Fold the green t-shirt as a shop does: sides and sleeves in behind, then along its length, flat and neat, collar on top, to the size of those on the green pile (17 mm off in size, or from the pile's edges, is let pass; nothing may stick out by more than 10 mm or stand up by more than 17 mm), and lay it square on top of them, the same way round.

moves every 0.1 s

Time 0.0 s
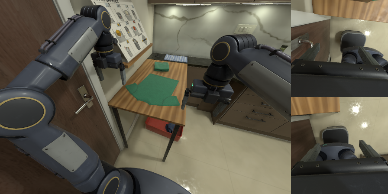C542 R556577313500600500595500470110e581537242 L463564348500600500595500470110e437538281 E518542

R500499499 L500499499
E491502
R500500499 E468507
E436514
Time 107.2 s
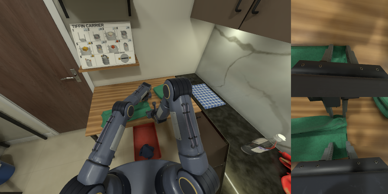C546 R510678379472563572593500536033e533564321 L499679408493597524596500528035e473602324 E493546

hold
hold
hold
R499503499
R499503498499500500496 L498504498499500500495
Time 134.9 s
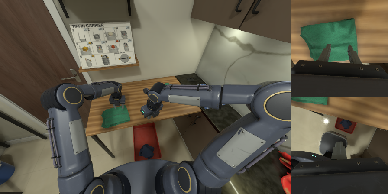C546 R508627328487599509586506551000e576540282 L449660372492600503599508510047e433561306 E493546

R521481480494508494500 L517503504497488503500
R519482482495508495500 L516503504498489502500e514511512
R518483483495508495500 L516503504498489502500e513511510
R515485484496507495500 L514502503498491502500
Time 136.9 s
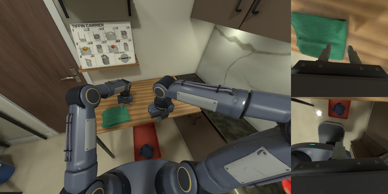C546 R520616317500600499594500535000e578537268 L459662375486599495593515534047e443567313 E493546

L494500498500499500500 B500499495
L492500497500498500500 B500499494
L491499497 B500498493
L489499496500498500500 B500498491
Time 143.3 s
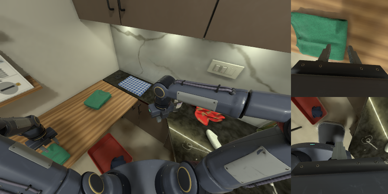C546 R520616317500600499594500535000e578537269 L358662296494599487546514588047e403549266 E493546

L492499471500496501500 B506498478
L492499471500496501500 B506498478
L491499469499495500500 B506498477
L492499468500495500500 B506498477
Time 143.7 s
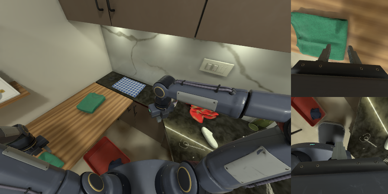C546 R520616317500600499594500535000e578537269 L354662284494599486540515590047e403548262 E493546

L492499467500495500500 B506498476
L493499467500495500500 B506498476
L494499467500495500500 B506498475
L494499466500495500500 B506498475
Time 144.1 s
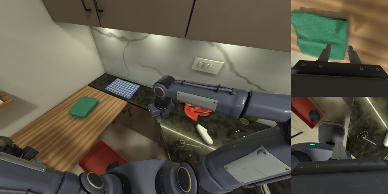C546 R520616317500600499594500535000e578537269 L351662270496599486533514593047e403547257 E493546

L494499466500495500500 B506498475
L495499466500495500500 B506498476
L496499468500495500500 B506498476
L497499468500495500500 B506499476
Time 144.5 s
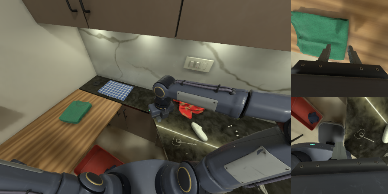C546 R520616317500600499594500535000e578537269 L348662256497599486526514595047e402546254 E493546

L497499468500496501500 B506499476
L498499468499496500500 B506498477
L499499468499495500500 B506498477
L499499470500495500500 B506498479
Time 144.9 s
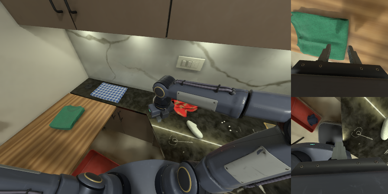C546 R520616317500600499594500535000e578537269 L347662242498599485519515597047e402547251 E493546

L499499471500496500500 B506498480
L500499472500496500500 B505498480
L501499474500496501500 B505499480
L501499474500496501500 B505499481
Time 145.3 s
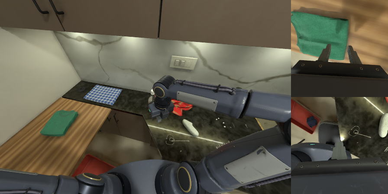C546 R520616317500600499594500535000e578537269 L346662230498599486513515598047e400547248 E493546

L501499476500497500500 B504499483
L502500478500497500500 B504499484
L502500480500497500500 B504499485
L502499481500497500500 B504499486
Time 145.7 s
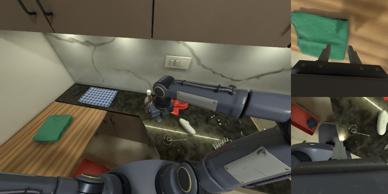C546 R520616317500600499594500535000e578537269 L347662220499599486509514599047e399548246 E493546

L502499483500497500500 B503499488
L502499485 B502499489
L502499487500499500500 B502499491
L502499488500498500500 B502499492
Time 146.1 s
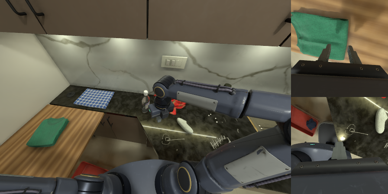C546 R520616317500600499594500535000e578537269 L347662214500599486506514599047e398549245 E493546

L501500491 B502499493
L501500493500499500500 B502500494
L501499495 B501500496
L501499497
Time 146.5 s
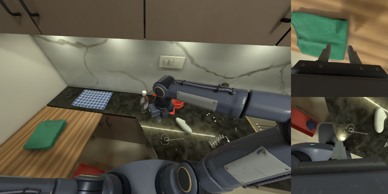C546 R520616317500600499594500535000e578537269 L347662211500599486504514599047e398549244 E493546

hold
hold
hold
E504501
E522501
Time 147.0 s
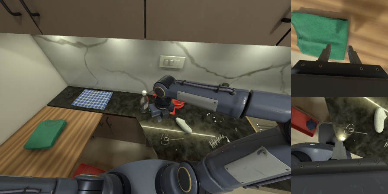C546 R521616317500600499594500534000e578537268 L347662212500599486505514599047e398549245 E494546

E551501
E585501
E614502
E636502
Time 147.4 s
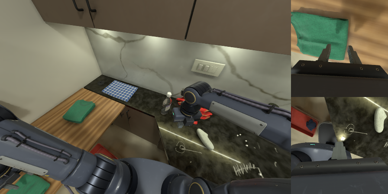C546 R551616304500600499600500498000e588537238 L352662269495599487540514590047e411549281 E515546

E648503
E647503
E635502
E612502
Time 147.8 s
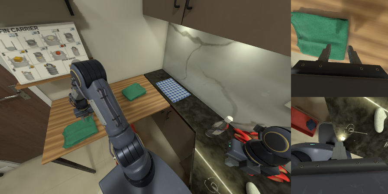C547 R586616261499600500580500440000e577537186 L403662349488599492585514550047e459549325 E550547

E581501
hold
hold
hold
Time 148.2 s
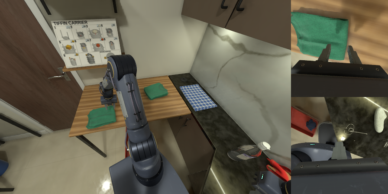C547 R591616243499600500566500425000e567537172 L431662367487599495594514531047e480549332 E563547

hold
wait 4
L501499500 B500500501
L502499501 B500500502
L504499501500501500500 B500500504
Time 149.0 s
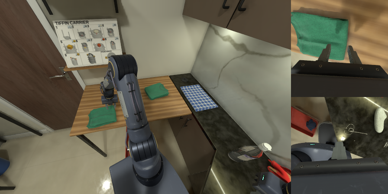C547 R591616243499600500565500424000e566537171 L432662368487599495594514531047e480549332 E563547

L505500502 B501499506
L506499503500502500500 B501499507
L508499504 B501499509
L509499504500502500500 B500500510
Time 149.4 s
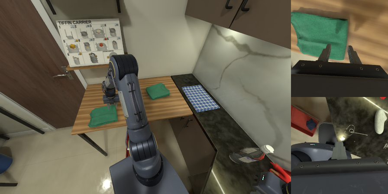C547 R591616243499600500565500424000e566537171 L435661370486599495595515528047e481549332 E563547

L510500505500502500500 B500500511
L510499506500503500500 B501499512
L512499506500503500500 B501499513
L514499506501503500500 B501499515
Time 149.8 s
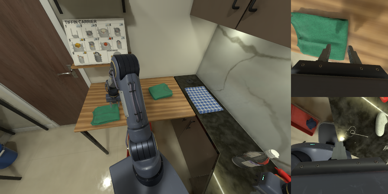C547 R591616243499600500565500424000e566537171 L439661372486599495596515524047e483548332 E563547

L513500507501503500500 B501499516
L514499507500503500500 B502499516
L515499507500503499500 B501499516
L515499507500503500500 B501498517
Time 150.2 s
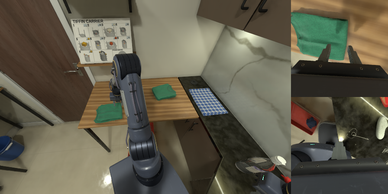C547 R591616243499600500565500424000e566537171 L446662376486599497597514520047e484548332 E563547

L515500506500504500500 B501498517
L516499506500504500500 B502499517
L517499507500504500500 B502499518
L516499507500503500500 B501499518
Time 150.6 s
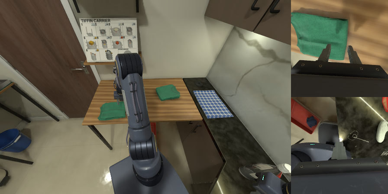C547 R591616243499600500565500424000e566537171 L453662379486599497598515514047e486548332 E563547

L515500505500503500500 B501499517
L515500505500503499500 B501499517
L515499505500503499500 B501499516
L514499505500503500500 B501499515
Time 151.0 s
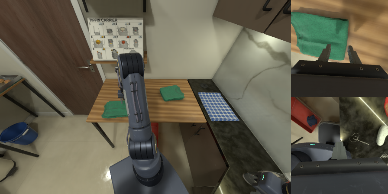C547 R591616243499600500565500424000e566537171 L459662382486599498599514510047e488548332 E563547

L513499504500503500500 B501499514
L513499503501503500500 B501499513
L512499503501502500500 B501499513
L511499503500502500500 B501499512
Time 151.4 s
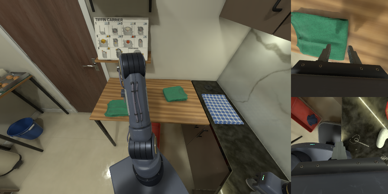C547 R591616243499600500565500424000e566537171 L465662384486599499599514506047e489547332 E563547

L509499502500502500500 B501499510
L508499501500502500500 B501499509
L507499501 B500499507
L505499501500501500500 B500500506
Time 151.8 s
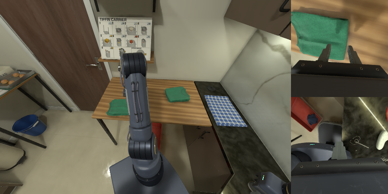C547 R591616243499600500565500424000e566537171 L469662385486599499599515503047e490547333 E563547

L503499500 B500500504
L502499500 B500500503
hold
L500499499
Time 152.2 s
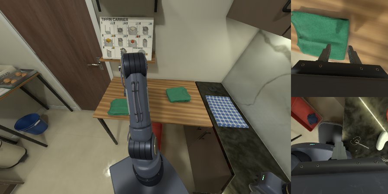C547 R591616243499600500565500424000e566537171 L470662386485599499599515503047e491547333 E563547

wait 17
E494501
E471502
E439503
E409504
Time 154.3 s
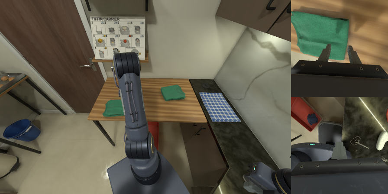C548 R589615252499600500573500431000e572537178 L454661382486599497598515513047e480547331 E557547

E393505
E398505
E423504
hold
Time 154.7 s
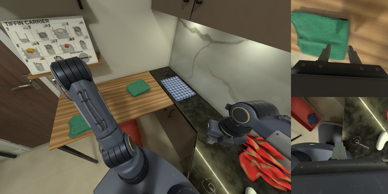C549 R572615286500600499595500468000e586536212 L395661348488599492584515553047e440547313 E532548

hold
hold
hold
hold
hold
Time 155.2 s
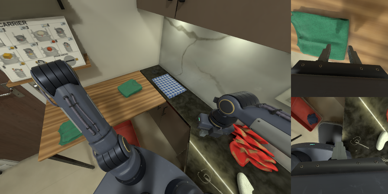C549 R568615291500600499597500474000e587536218 L387661341489599491580515558047e434547309 E529549

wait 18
L501499500
L502499502 B497500500
L503499504 B494500500
L504499506 B491500500
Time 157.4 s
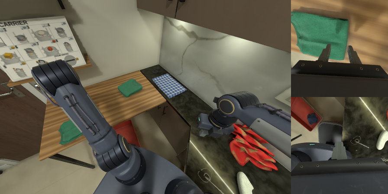C549 R568615291500600499597500474000e588536218 L388661342489599491580515558047e434547310 E529549

L505499508 B489500500
L506499510 B487500500
L507499511 B486500500
L507500510 B487500500
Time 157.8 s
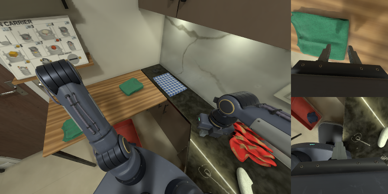C549 R568615291500600499597500474000e588536218 L391661347489599491580515558047e435548312 E529549

L506499509 B488500500
L505499508 B490500500
L504499505 B493500500
hold
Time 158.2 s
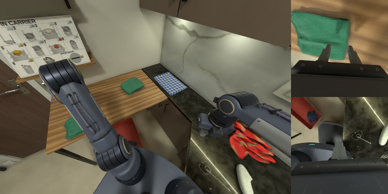C549 R568615291500600500597500474000e588536218 L392661351489599491580515558047e436548313 E529549

L502499502 B499500501
L503500503500501500500 B500499503
L504500504 B500499506
L506499506500502500500 B500498509
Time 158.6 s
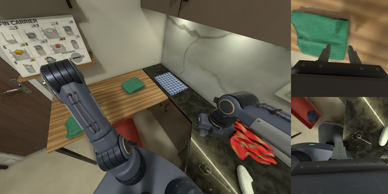C549 R568615291500600499597500474000e587536218 L394661352488599491581515557047e436549314 E529549

L507499508500502500500 B501497511
L508498509500503500500 B501497513
L510498511500503500500 B501497515
L510499512501503500500 B501497516
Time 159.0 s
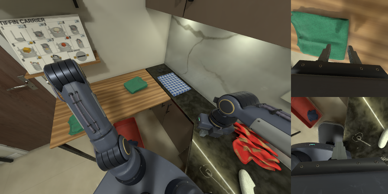C549 R568615291500600499597500474000e587536217 L397661357488599491583515553047e437549316 E529549

L510499512501503500500 B501497516
L510499511500503500500 B501496516
L510500510500503500500 B501496515
L509499509500503500500 B501497513
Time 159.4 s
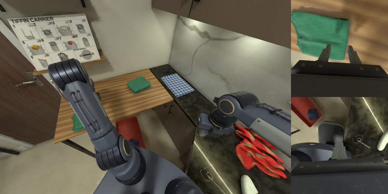C549 R568615291500600499597500474000e587536217 L402661363488599492586514549047e438550318 E529549

L508499508500502500500 B501498511
L506499505500502500500 B500498509
L504499503 B500499507
hold
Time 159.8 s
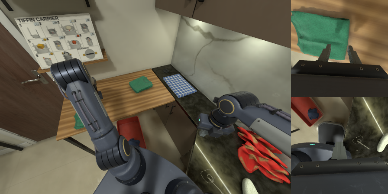C549 R568615291500600500597500474000e587536218 L404661365488599492587515547047e439550319 E529549

hold
hold
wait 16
L501499499
L503499500 B501500502
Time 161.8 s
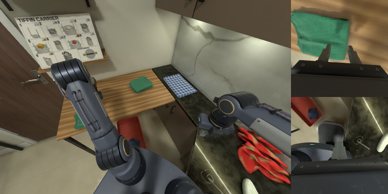C549 R568615291500600499597500474000e587536218 L404661365488599492587515547047e439550318 E529549

L506499501500501500500 B501501506
L509499502500502500500 B502502510
L512499503500503500500 B503503513
L515499505500503500500 B504503515
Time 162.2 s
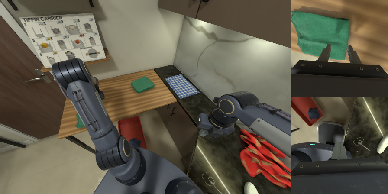C549 R568615291500600500597500474000e587536218 L408661367487599492588515545047e440550319 E529549

L518499506500504500500 B505503518
L519499505500504500500 B506504520
L520499505500504500500 B506504521
L520500505500504500500 B505504521
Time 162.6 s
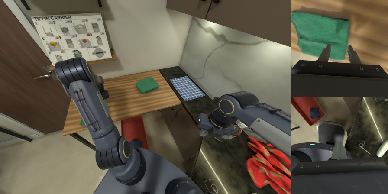C549 R568615291500600499597500474000e587536218 L416661369487599493591515540047e443549319 E529549

L520499504500504500500 B505504521
L520499504501504500500 B505504520
L519499504501504500500 B505503519
L516499503500503500500 B504503517
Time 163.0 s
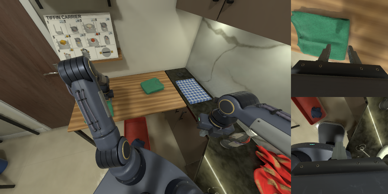C549 R568615291500600499597500474000e587536218 L424661372486599494593515534047e445549320 E529549

L513499502500503499500 B503503513
L510499501 B503502510
L507499500500501500500 B502501507
B501501503
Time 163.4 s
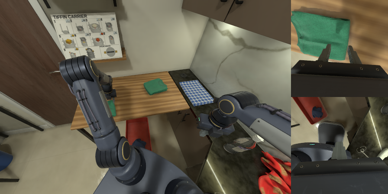C549 R568615291500600499597500474000e587536217 L429661373487599495594514531047e446549320 E529549

hold
hold
hold
hold
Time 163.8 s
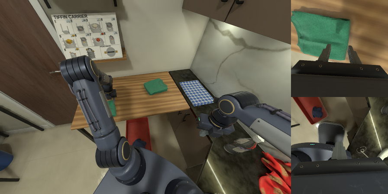C549 R568615291500600499597500474000e587536218 L429661373486599495594515531047e446549320 E529549

R493501503502499500500 L500500501501500500500
R486502508504498501510 L501501503502500501500
R482503511505498501506 L501502504503501501500
R481504512505498501507 L500502504504501501497
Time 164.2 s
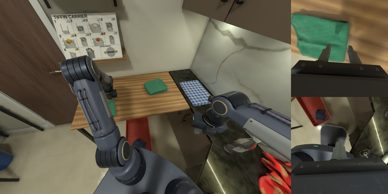C549 R562616295499600505597502477000e588536220 L429662374485599498594515531047e447549320 E529549

R477505513506497501500 L500502505505501501500
R476505514506497501505 L501503506505501501496
R474506516506497501500 L501503507505501501500
R472507517507497501503 L501503507505501501497
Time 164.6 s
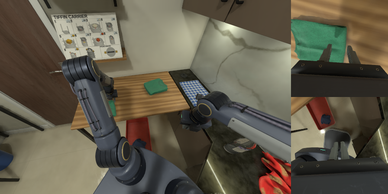C549 R551619302497599513598505481009e590537228 L429664378484599505594514531042e447549321 E529549

R471507517508497501500 L501503507505501501500
R469508518508496501500 L501503507505501501500
R468509519508496501500 L501503507505501501500
R466510519509496502504 L501504507505501501497
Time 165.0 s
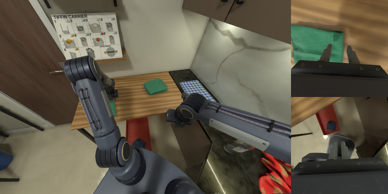C549 R537623310495597524599508488013e590539240 L429665381483598513594513530039e448549322 E529549

R465510519509496502500 L500504507505501501500
R464511520509496501503e488506534 L500503507505501502500
R463512521509496501500 L501502507505501502500
R462514520509496502500 L502502506505501501500
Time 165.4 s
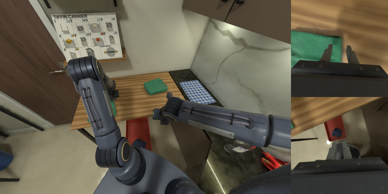C549 R521629320491593536599511495016e584541254 L430667385481596520595513530039e449550323 E529549

R461514520509496502500 L500502505504501501500
R460515521510496502505 L500502504504500501497
R460515521510496501500 L501502504504500501500
R459516520510496501500e466510528 L501501503
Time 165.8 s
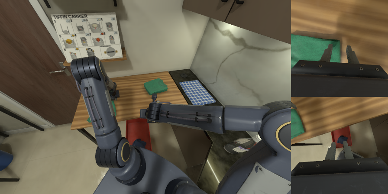C549 R503636329487587548599513503021e571543267 L430669387480595525595512530039e451551325 E529549

R460516520509496501500 L500500501501501500500
R460517520509496502504 L501499500
R460518520510496502500
R461517519510496501503
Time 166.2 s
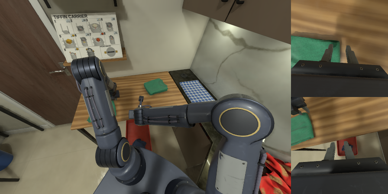C549 R485644338482580558598514511028e555549277 L430669387480595526595512529036e451551325 E529549

R460518519509496501500
R460518519509496502500
R462518518509496502500
R464517517508496501504
